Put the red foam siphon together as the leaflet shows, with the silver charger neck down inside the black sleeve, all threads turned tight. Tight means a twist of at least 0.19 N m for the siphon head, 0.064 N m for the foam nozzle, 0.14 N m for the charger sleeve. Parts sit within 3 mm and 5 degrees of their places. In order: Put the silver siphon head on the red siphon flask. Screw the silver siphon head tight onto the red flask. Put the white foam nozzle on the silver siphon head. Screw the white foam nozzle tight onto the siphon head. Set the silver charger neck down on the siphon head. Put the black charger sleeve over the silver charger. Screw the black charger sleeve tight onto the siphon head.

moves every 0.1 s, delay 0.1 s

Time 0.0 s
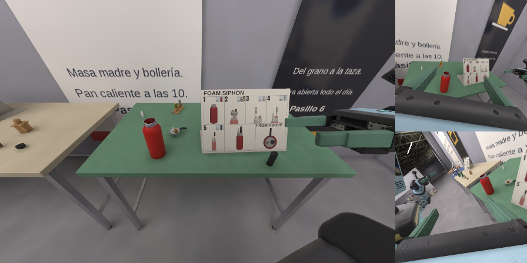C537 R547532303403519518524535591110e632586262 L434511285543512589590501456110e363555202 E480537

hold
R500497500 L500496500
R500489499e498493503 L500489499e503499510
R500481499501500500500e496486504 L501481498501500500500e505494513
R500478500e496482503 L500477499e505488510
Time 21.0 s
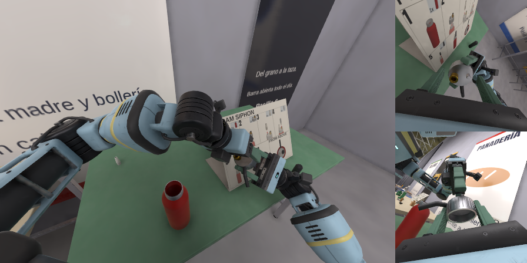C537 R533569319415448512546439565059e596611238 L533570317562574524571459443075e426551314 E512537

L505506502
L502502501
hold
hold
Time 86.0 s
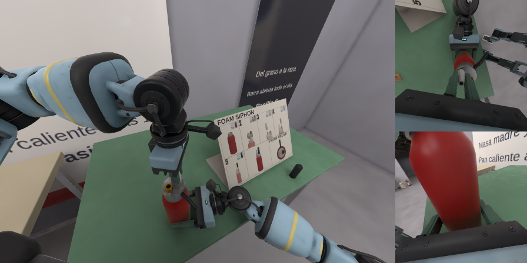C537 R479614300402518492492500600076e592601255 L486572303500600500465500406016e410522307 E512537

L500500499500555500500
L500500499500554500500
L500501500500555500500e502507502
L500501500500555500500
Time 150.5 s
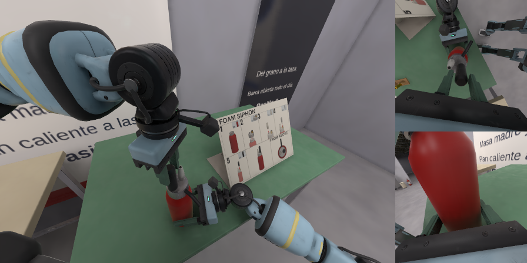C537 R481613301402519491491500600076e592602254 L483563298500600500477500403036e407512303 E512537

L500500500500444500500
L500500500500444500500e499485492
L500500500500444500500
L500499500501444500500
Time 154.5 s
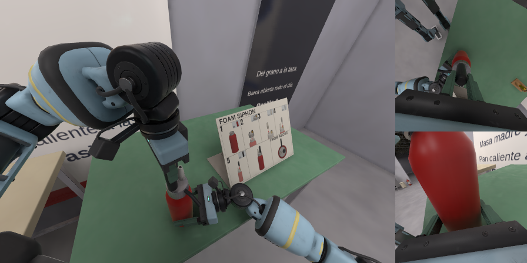C537 R481613301402519491491500600076e592602254 L483563298500600500452500588025e411530310 E512537

L500500499500518499500
hold
L500500500499501500500
hold
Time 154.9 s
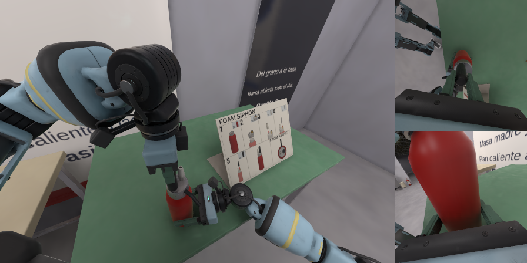C537 R481614301402519491491500600076e592602254 L483564298500600500482500598025e410528309 E512537

hold
hold
hold
L500500500500500500510
hold
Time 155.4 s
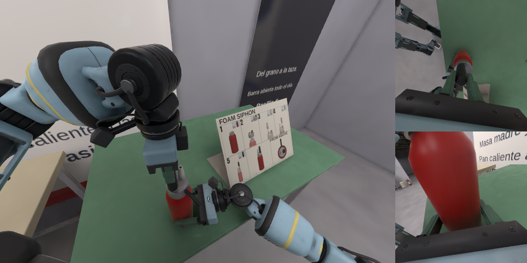C537 R481614301402519491491500600076e592602254 L483564298500600500482500598025e410528309 E512537

hold
hold
L500500500500493500500
L500500499500479500500
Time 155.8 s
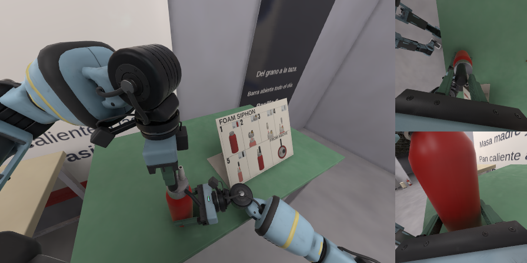C537 R481614301402519491491500600076e592602254 L483564299500600500481500598035e410528309 E512537

L500500499500464500500e496491497
L500500500500453500500
L500499500499446499500
L500499500500444499500e496487495
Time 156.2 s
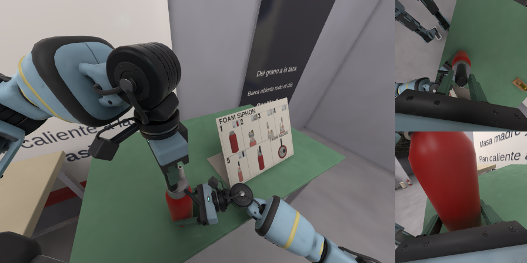C537 R481613301402519491491500600076e592602254 L483563298500600500438500578035e409524308 E512537

L500500500500444500500
L500500500500444500500e498486495
L500500500499444500500
L500500500500443500500
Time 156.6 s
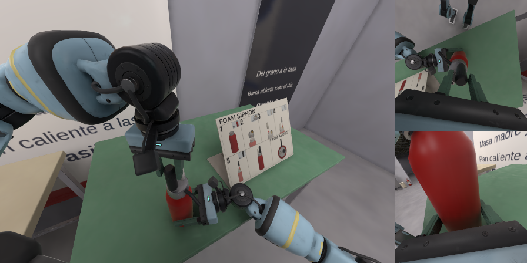C537 R481613301402519491491500600076e592602254 L483563298500600500400500506035e408519306 E512537

L500500500500443500500e498486494
L500500499500444499500
L500499500500444499500
L500500500500444500500e499487494
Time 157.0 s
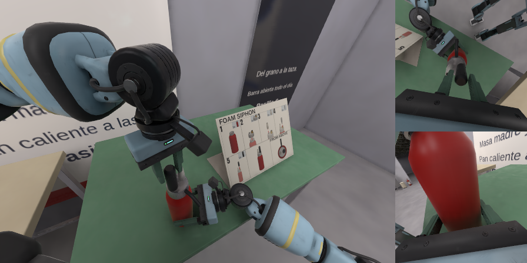C537 R481614301402519491491500600076e592602254 L483563298500600500430500429035e407514304 E512537

L500500500500444500500
L500499500500444500500e499484492
L500499500500444500500
L500500500500444500500
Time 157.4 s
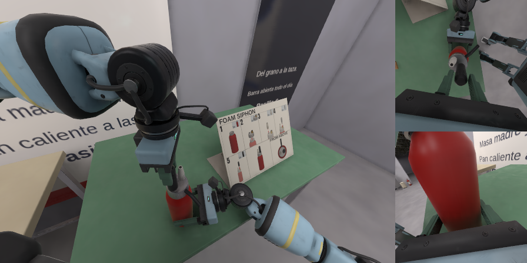C537 R481613301402519491491500600076e592602254 L483563298500600500507500400035e406508301 E512537

L500500500500444500500e500486492
L500500500500444499500
L500499499500444499500e501484490
L500499500500444500500
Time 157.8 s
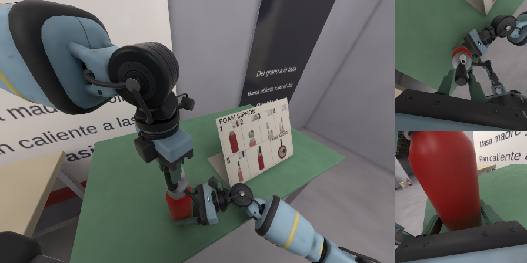C537 R481613301402519491491500600076e592602254 L483563298500600500579500439035e407502297 E512537

L500500500500444500500
L500500500500443500500e503483489
L500500500500452500500
L500499500500469500500e500499499
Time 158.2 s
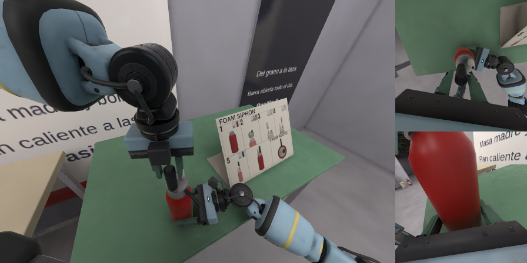C537 R481614301402519491491500600076e592602254 L483563298500600500596500528035e408493292 E512537

L500500500500484500482
L500500500500493500500
hold
hold
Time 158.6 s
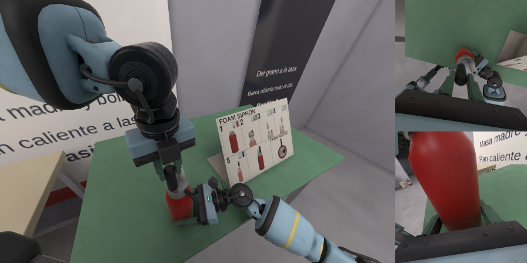C537 R481613301402519491491500600076e592602254 L483563298500600500587500549026e408494292 E512537

L500500500499508500500e497511508
L500500500499520500500e495526517
L500500500500533500500e496531519
L500500500500545500500
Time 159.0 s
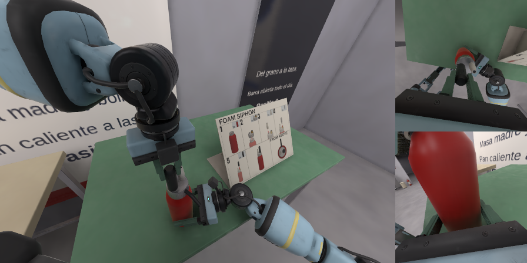C537 R481614301402519491491500600076e592602254 L483563298500600500593500536025e407499296 E512537

L500500500500553500500
L500500499500555500500e499513507
L500500499500556500500
L500500500500556500500
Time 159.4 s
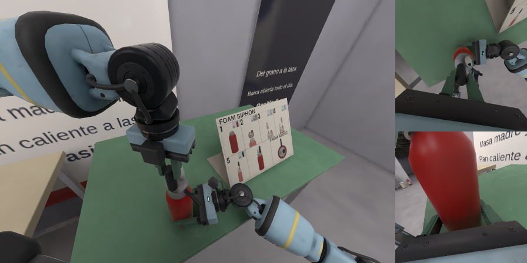C537 R481614301402519491491500600076e592602254 L483563298500600500589500454025e407510302 E512537

L500500500500555500500e501511505
L500500500500554500500e500505502
L500500499500553500500
L500500500500554500500e501509504
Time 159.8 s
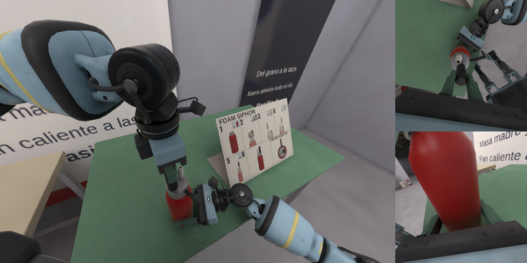C537 R481614301402519491491500600076e592602254 L483563298500600500527500404025e407514304 E512537

L500500500500555500500
L500500500501556500500
L500500500501556500500e502512505
L500500500500555500500
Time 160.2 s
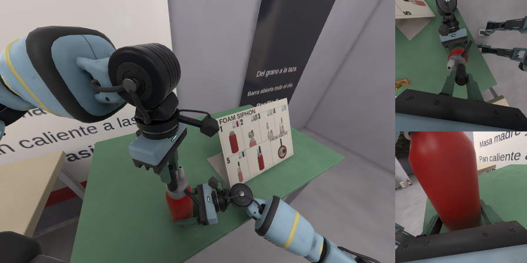C537 R481613301402519491491500600076e592602254 L483563298500600500456500410025e408518305 E512537

L500500500500555500500
L500500500500556500500e502511504
L500500500500553500500
L500500500500546499500
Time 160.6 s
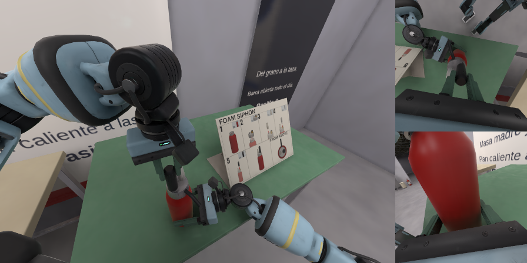C537 R481614301402519491491500600076e592602254 L483563298500600500404500472025e409523307 E512537

L500500500500539499500e501508502
L500500500500536500500
L501500500500535500500e499496499
L500500500500534499500e497493497
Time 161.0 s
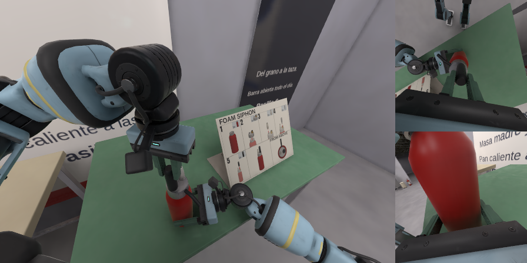C537 R481614301402519491491500600076e592602254 L483563298500600500406500534025e410527309 E512537

L500500500500534499500
L500500499500534500500
L501500500500532500500
L500500500500527500500e501503501
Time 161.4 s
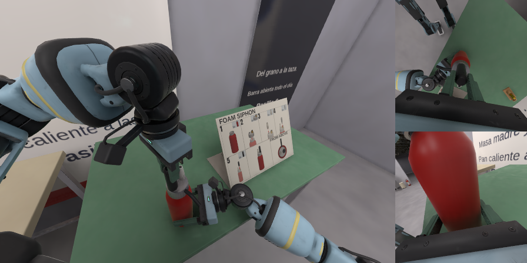C537 R481613301402519492492500600076e592602254 L483563298500600500438500579026e410527309 E512537

L500500499500519499500
L500500499500509500500
L500500500500503500500
hold
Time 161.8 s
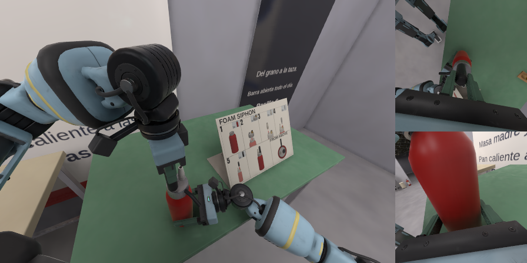C537 R481614301402519492492500600076e592602254 L483563298500600500457500590025e410528309 E512537

hold
R500500499500499500524 L500500499500501500515
hold
hold
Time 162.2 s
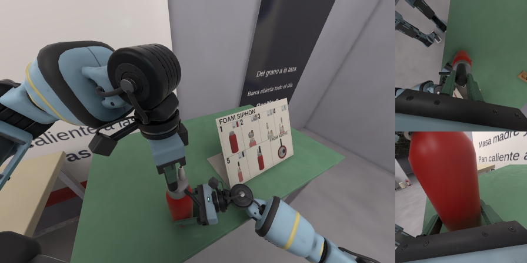C537 R481614301402519492492500600077e592602254 L483563298500600500457500590025e410528309 E512537

hold
hold
hold
R504499501 L500494500e499493498
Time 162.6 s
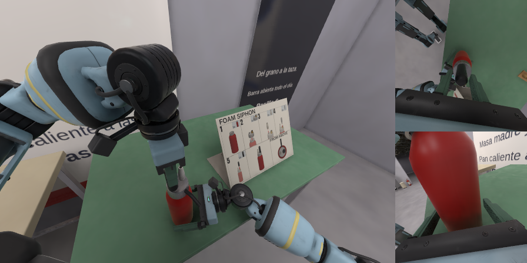C537 R481614301402519491491500600100e592602254 L483563298500600500458500591040e410528309 E512537

R513497502 L500482500e499480495
R525495502 L498474504502492499500e496475492
R535493503 L493473512504475497500e488478489
R540490504 L488479520506460494503e480485487
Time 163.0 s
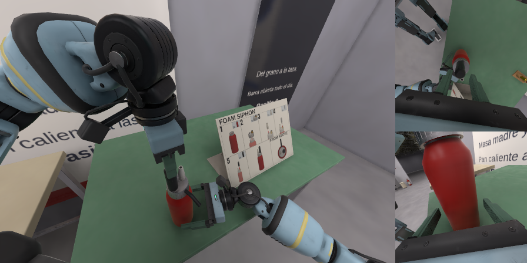C537 R489612302402519491491500600100e595601253 L483556300501600502449499586040e409521307 E512537

R540482504 L486487524507452492500e477491487
R535477503 L485494525506449490500e476496487
R526474502 L485496526506449488500e475499487
R517476502 L485496526505449486500e476501487
